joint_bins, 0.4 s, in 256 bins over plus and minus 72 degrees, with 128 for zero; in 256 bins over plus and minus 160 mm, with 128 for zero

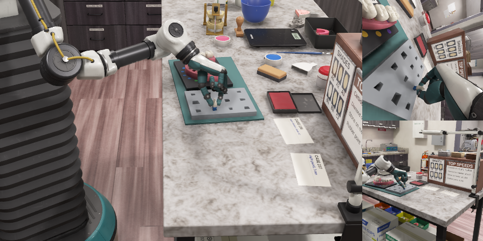R joints -1 38 95 -7 -70 27, 408 -563 50, -16 -48 -86, 90 -44 7, 0, tips 15 35 124, 17 56 126, 7 44 67, -10 40 60, -21 40 54. Torso joints 456. Base. Camera -281 -1456 706, 46 71 -54, 84 -54 1

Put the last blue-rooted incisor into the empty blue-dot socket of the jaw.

129 137 141 137 115 127 0 128 128 128 128 128 128 128 128 127 128 129 127 128 129 127 128 128 128 128
